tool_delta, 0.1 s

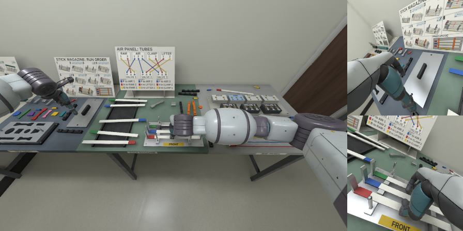R -10 588 398, -16 99 -1, 5 2 100, 15, tips 24 33 134, 26 81 135, 8 56 79. L -618 476 495, 2 100 0, 81 -1 -59, 64, tips 21 10 153, 22 -95 155, 9 -55 93. Base. Head 0 48. Camera 1437, 0 74 67, 100 0 0

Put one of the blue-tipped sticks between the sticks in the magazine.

R505501471500500500501t500498500i500499500m500500500 L501430505502499470495t500500500i501511500m500500500 B500500500 E500500
